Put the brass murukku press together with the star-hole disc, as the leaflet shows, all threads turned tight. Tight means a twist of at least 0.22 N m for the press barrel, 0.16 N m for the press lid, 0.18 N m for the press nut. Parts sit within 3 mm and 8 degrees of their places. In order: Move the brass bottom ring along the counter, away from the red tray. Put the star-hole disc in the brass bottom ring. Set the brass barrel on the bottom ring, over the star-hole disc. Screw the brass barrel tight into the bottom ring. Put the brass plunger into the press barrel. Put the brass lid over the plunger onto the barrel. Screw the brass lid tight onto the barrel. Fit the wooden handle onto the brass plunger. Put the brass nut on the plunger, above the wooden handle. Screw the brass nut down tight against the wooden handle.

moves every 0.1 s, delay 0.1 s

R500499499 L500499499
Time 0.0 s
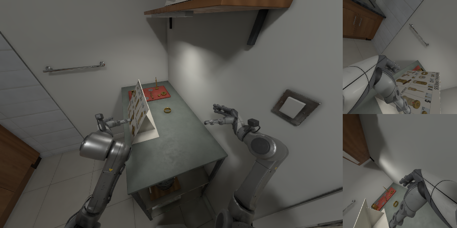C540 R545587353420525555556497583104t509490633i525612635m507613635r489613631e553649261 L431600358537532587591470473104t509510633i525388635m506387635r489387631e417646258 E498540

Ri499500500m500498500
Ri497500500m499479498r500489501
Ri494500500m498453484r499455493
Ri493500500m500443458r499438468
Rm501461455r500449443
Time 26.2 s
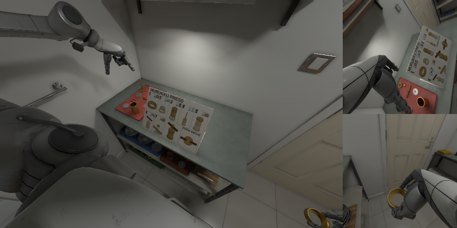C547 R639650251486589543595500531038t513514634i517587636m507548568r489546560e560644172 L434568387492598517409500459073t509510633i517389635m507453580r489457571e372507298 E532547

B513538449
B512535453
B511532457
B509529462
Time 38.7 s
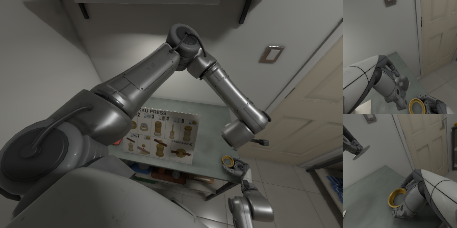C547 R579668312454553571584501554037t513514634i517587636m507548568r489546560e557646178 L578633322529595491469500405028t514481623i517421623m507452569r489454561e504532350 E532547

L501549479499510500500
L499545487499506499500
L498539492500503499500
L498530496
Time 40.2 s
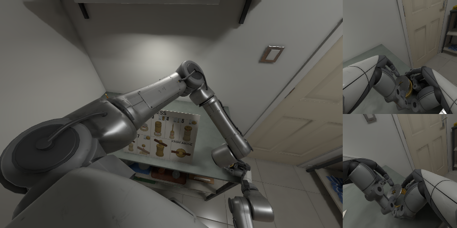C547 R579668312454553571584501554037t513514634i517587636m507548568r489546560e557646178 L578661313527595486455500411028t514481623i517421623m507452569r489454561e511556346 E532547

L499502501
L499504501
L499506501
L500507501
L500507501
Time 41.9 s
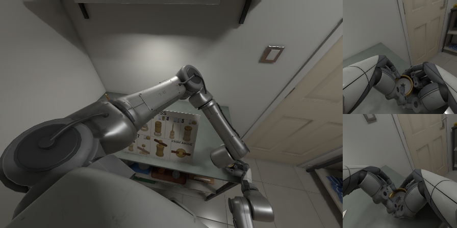C547 R579668312454553571584501554037t513514634i517587636m507548568r489546560e558646178 L578666314527595486455500411016t516473622i518428624m507453580r489457571e510560346 E532547

L499490499t497515503i499490504
L498483500t499507503
L497477501t500500501e499478503
L496474502t500497501e498476503
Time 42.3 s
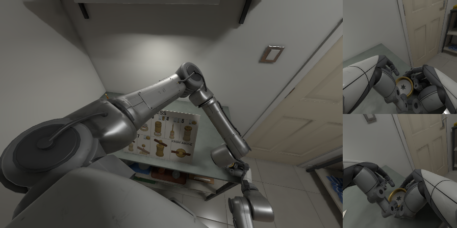C547 R579668312454553571584501554037t513514634i517587636m507548568r489546560e557646178 L578662314527595486455500411039t513488625i516413627m507453580r489457571e510557346 E532547

L495475502
L495482501
L498490501
hold
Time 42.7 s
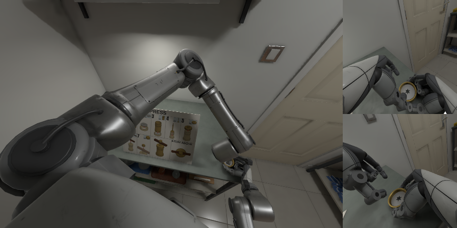C547 R579668312454553571584501554037t513514634i517587636m507548568r489546560e558646178 L577651315527595486455500411036t513485626i516413628m507453580r489457571e508548348 E532547

hold
hold
Lt500501501i500499501m500500501
Lt499505504i501493505m499499512
Lt497513508i504484508m498485537
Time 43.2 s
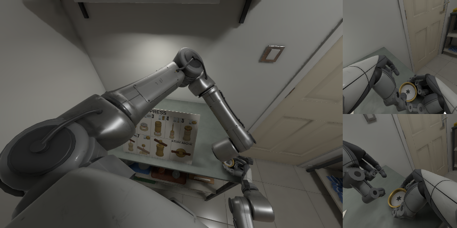C547 R579668312454553571584501554037t513514634i517587636m507548568r489546560e558646178 L577651315527595486455500411038t513486627i516412629m507453581r489457571e508547348 E532547

Lt496520506i507481506m499461549
Lt497517502i507488502m501440537
Li505493499m502458517
Lt499504499m501474502
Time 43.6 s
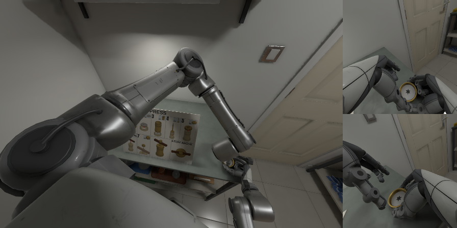C547 R579668312454553571584501554037t513514634i517587636m507548568r489546560e558646178 L577651315527595486455500411087t509506634i523391636m505414633r489457571e508547348 E532547

hold
Lm500494499
L498492499t500497500i500505500m500504499
L497479499t501493501i500508501m500509500
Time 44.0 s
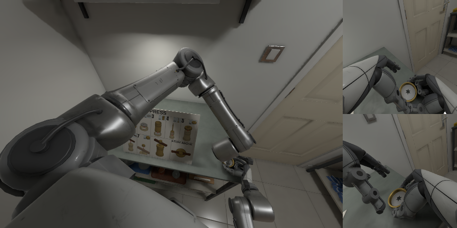C547 R579668312454553571584501554037t513514634i517587636m507548568r489546560e558646178 L577651315527595486455500411104t509510633i525388635m506388636r489457571e508547348 E532547

L493465500500500499500t501491500i500510500m500511500
L486454500500499497500t502490500i501510500m500511500
L479447500500494496500t501491500i501503500m500505500
L471446500500486495500t501496500i500503500m500504500
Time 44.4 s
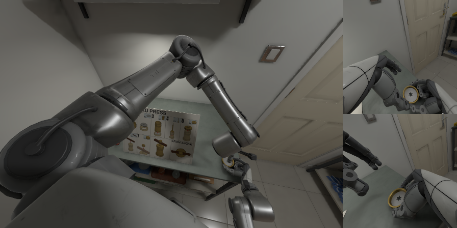C547 R579668312454553571584501554037t513514634i517587636m507548568r489546560e557646178 L573635315530594487456501410080t511498634i526402636m506402635r489457571e502533351 E532547

L466449500500478495500t500498500i500501500m500501500e487471502
L463455500499471496500t500494500i500504500m500504500r500499499e494477498
L463461500498467496500t500499500i500501500m500501500r500499500
L464466500497465497500i500501500
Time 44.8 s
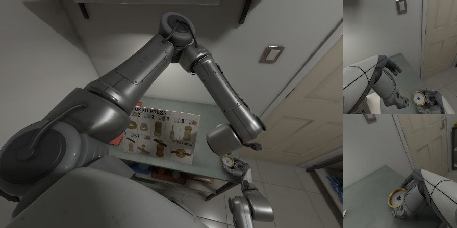C547 R580668312454553571584501554037t513514634i517587636m507548568r489546560e558646178 L561617316539592496483503401073t511494634i526403636m506404635r489457571e498525351 E532547

L464470500495465497500r500500501e497491499
L465473501494466497500e497478494
L465476502494466498500e496466490
L465477502493466498500e489473495
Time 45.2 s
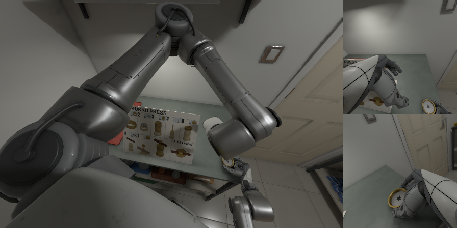C547 R579668312454553571584501554037t513514634i517587636m507548568r489546560e558646178 L546603317543590510532495405073t511494634i526404636m506405635r489456571e497519350 E532547

L465479502492466497500e479494507
L464480503491466497500e471505515
L463482504491466497500e467503515
L464483504491466496500
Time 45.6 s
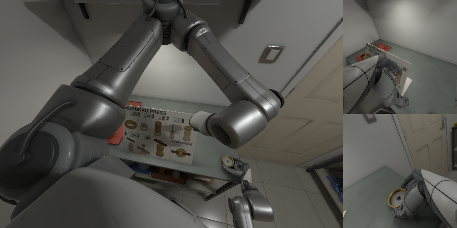C547 R579668312454553571584501554037t513514634i517587636m507548568r489546560e558646178 L531594318539590521572484433073t511494634i526404636m506405635r489456572e489513352 E532547

L464484504491467496500
L462485504490467496500
L461486505490467495500
L460487506490467495500
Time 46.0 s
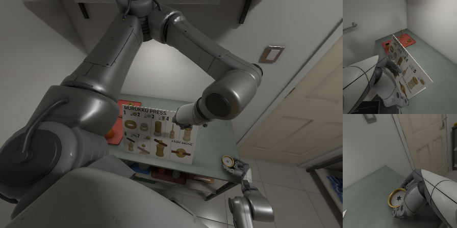C547 R579668312454553571584501554037t513514634i517587636m507548568r489546560e558646178 L516587320534590526593472476073t511494634i526404636m506405635r489456572e471512357 E532547

L459489506490467495500
L458490506490466494500e426502497
L457491507491466494500e421502490
L455492507492467494500
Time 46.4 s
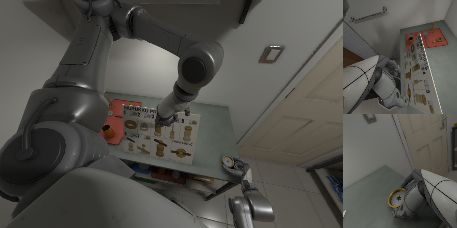C547 R580668312454553571584501554037t513514634i517587636m507548568r489546560e558646177 L497582323528592529587463532073t511494634i526404636m506405635r489456572e434513357 E532547

L453493508492467494500
L451495509493467495500
L449497510494467495500
L446499511495467496500
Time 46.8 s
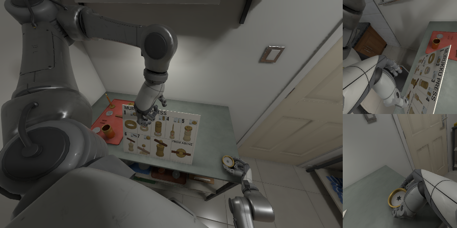C547 R580668312454553571584501554037t513515634i517587636m507548568r489546560e559646177 L479579327523593530563462568073t511494634i526404636m506405635r489456572e407516347 E532547

L443502512495468497500
L442506514495471499500
L442510515495476501500
L443514516496482503500
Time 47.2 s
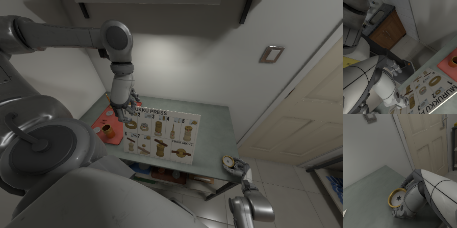C547 R580668312454553571584501554037t513515634i517588636m507548568r489546560e559646178 L455581333513594531523467591073t511494634i526404636m506405635r489456572e378519321 E532547

L445519517495488504500e481503464
L446523518494494505500e490502478
L448527519494498506500e495501489
L450531520493500505500e499500498
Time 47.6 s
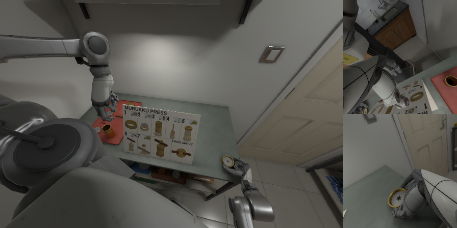C547 R580668312454553571584501554037t513515634i517588636m507548568r489546560e559646178 L431589340504597525506475597073t511494634i526404636m506405635r489456572e368520304 E532547

L454536520492501504500e503502509
L457541520492501503500
L461545521493501502500
L466548520493501501500
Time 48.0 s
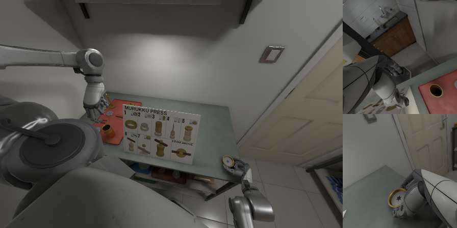C547 R580668312454553571584501554037t513515634i517587636m507548568r489546560e559646178 L410604348500599513506487599073t511494634i526404636m506405635r489456572e369521306 E532547

L472549518494501501500
L478548515495501500500
L485545512497501500500
L491539509498501500500
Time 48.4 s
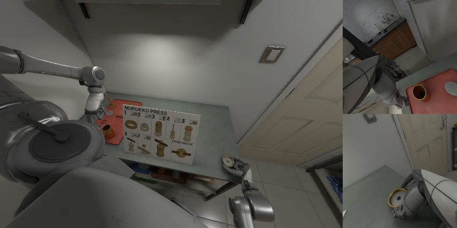C547 R580668312454553571584501554037t513515634i517587636m507548568r489546560e559646178 L397624356500600503506497600073t511494634i526404636m506405635r489456572e375525318 E532547

L496532505
L499524503
L500515501
L500506499500500500500
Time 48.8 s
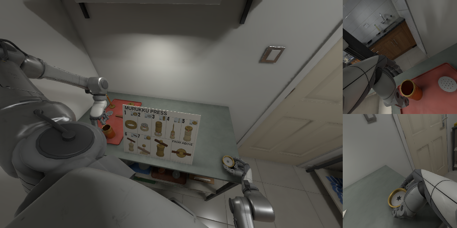C547 R580668312454553571584501554037t513515634i517587636m507548568r489546560e559646177 L394639358500600500507500600073t511494634i526404636m506405635r489456572e379530327 E532547

hold
L501499499
hold
hold
hold
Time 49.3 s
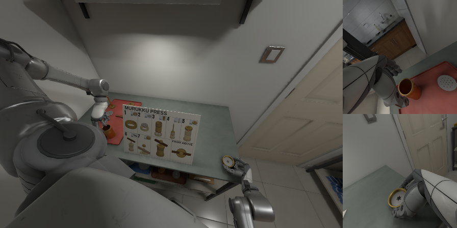C547 R580668312454553571584501554037t513515634i517587636m507548568r489546560e559646178 L394641359500600500506500600073t511494634i526404636m506405635r489456572e380531328 E532547

L502499498
hold
hold
hold
L501503499
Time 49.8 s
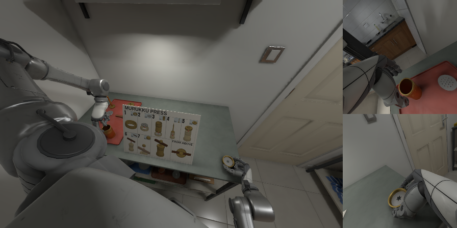C547 R580668312454553571584501554037t513515634i517587636m507548568r489546560e559646178 L394641358500600500507500600073t511494634i526404636m506405635r489456572e380531328 E532547

L500508499
L500513499
L500515498
L500514498
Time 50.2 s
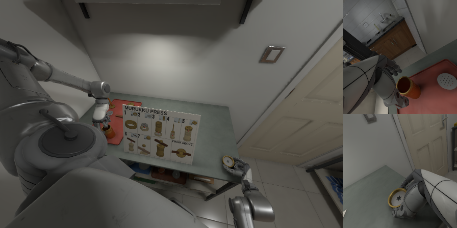C547 R580668312454553571584501554037t513515634i517587636m507548568r489546560e559646178 L394645358500600500506500600073t511494634i526404636m506405635r489456572e381533330 E532547

L501512499
L501509499e505505507
L501506499e505502506
L500503499
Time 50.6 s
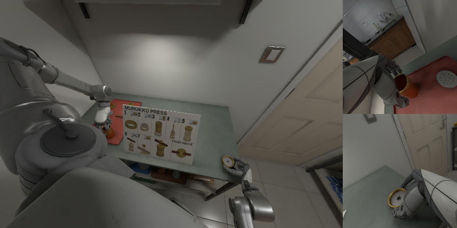C547 R580668312454553571584501554037t513515634i517587636m507548568r489546560e559646177 L394650358500600500507500600073t511494634i526404636m506405635r489456572e382536333 E532547

hold
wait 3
Lt500498500i500501500m500502500
Lt501495500i500504500m500505500
Lt501495500i500504500
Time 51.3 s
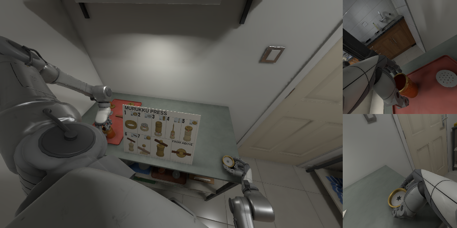C547 R580668312454553571584501554037t513515634i517587636m507548568r489546560e559646178 L394651358500600500507500600072t511494634i526405636m506405635r489456572e383536334 E532547

Lt501495500i500504500m500505500
Lt501495500i500504500m500505500
Lt501495500i500505500m500505500
Lt501496500i500505500m500505500
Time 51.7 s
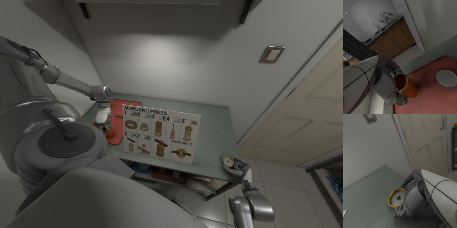C547 R580668312454553571584501554037t513515634i517587636m507548568r489546560e559646178 L394651358500600500507500600060t512487634i526410636m506412635r489456572e383536334 E532547

Lt501496500i500505500m500505500
Lt501496500i500505500m500505500
Li500505500m501500500
Lt500501500i500506500
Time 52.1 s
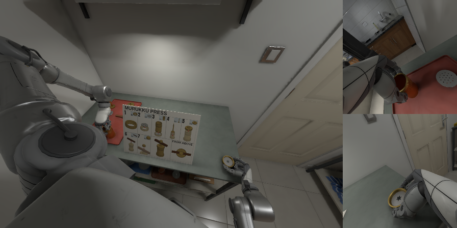C547 R580668312454553571584501554037t513515634i517587636m507548568r489546560e559646178 L394651358500600500507500600050t513483634i526416636m506417636r489456572e383536334 E532547

Lt500492499i499503499m500505499r500500499
Lt501483498i499507499m500509498r500500497
Lt502475495i499510498m499512497
L501497499t502477495r500500497
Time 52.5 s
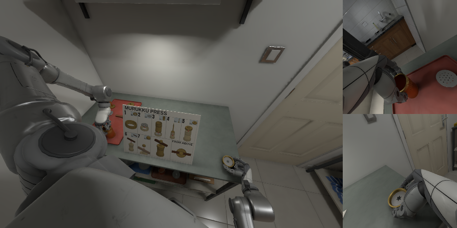C547 R580668312454553571584501554037t513515634i517587636m507548568r489546560e559646178 L394651358500600500507500600048t513482634i526418635m507418635r489456570e383536334 E532547

L501487498t502476495i499512498m500513497r500500497
L501473498t502477496r500500497
L502459497t502477495i498513498r500500497
L504449496501501500500t502476495i498512498r500499497
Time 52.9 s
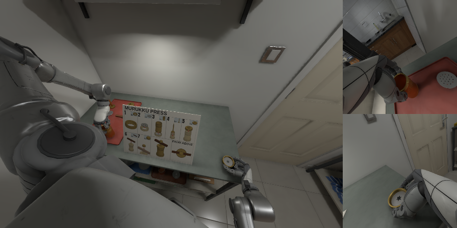C547 R580668312454553571584501554037t513515634i517587636m507548568r489546560e559646177 L394644358500600500507500600047t513481634i526418635m507418636r489456566e380531328 E532547

L506442492t502476495r500499497
L509438489501501500500t502476495r500499497
L514439485501501500500t502476495
L519441482502502500500t502476495r500499498
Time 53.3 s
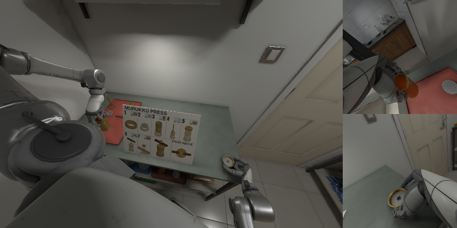C547 R580668312454553571584501554037t513515634i517588636m507548568r489546560e559646177 L397620355500600503508497600047t513481634i526419636m507418636r489455562e373523314 E532547

L525445478502503499500t502476495
L531450474503503498500t502476495r500499499e490496474
L538458470503504498500t502476495e491501480
L543464469504504498500t501476495
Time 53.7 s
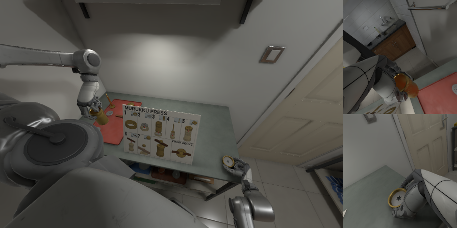C547 R580668312454553571584501554037t513515634i517587636m507548568r489546560e559646178 L406600347502600507512493599047t513481634i526419636m507418636r489454560e369520305 E532547

L548471469504505497500t501476495
L552478469503505496500t501476495
L556484470502505495500t501476495
L558489472502506494500t501476495
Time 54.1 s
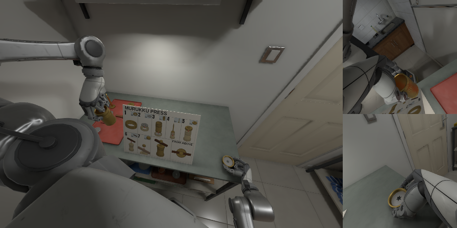C547 R580668312454553571584501554037t513515634i517588636m507548568r489546560e559646178 L425588335505599513518486597047t513481634i526419636m507418636r489454560e368520302 E532547

L559492474500506493500t501476495
L560495476499506493500t501476495
L561498478497506493500t501476495
L562500480496506494500t501476495
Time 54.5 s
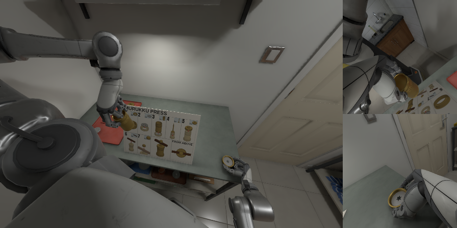C547 R580668312454553571584501554037t513515634i517587636m507548568r489546560e559646178 L453585324514598514526482595047t513481634i526419636m507418636r489454560e379520323 E532547

L563502482495505494500t501476495e549502556
L564503484494505495500t501476495e557499554
L564504486494505497500t501476495
L564505487495506498500t501476495
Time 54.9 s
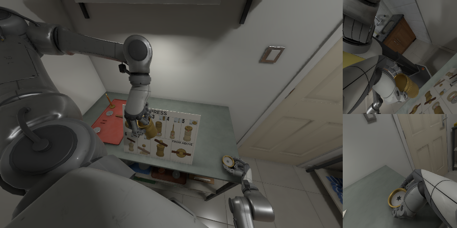C547 R580668312454553571584501554037t513515634i517587636m507548568r489546560e559646178 L475586317520598508532486594047t513481634i526419636m507418636r489454560e395520340 E532547

L565506488495505499500t501476495
L565507489495505500500t501476495
L565508491496505502500t501476495e580508526
L566509492498504502500t501476495e581507517
